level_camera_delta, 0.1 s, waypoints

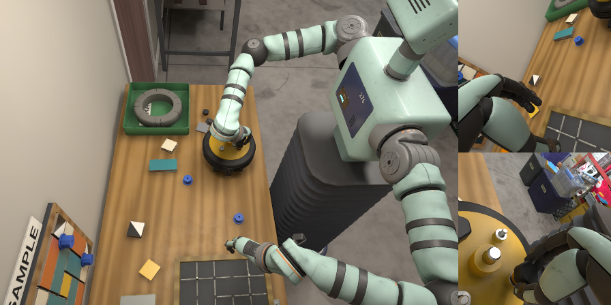R 120 889 645, 0 100 0, 80 0 60, 25, tips 13 20 104, 20 58 106, 5 58 105. L 109 795 218, 0 100 0, 86 -1 -51, 47, tips 13 -9 105, 20 -69 106, 6 -69 105. Base. Camera 1898, 7 83 56, 100 -9 0

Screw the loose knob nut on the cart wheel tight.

R500500500501488500495t500503501i500500499m500495500 L500500501500502500501t500500500i500500500m500501500 B500501500
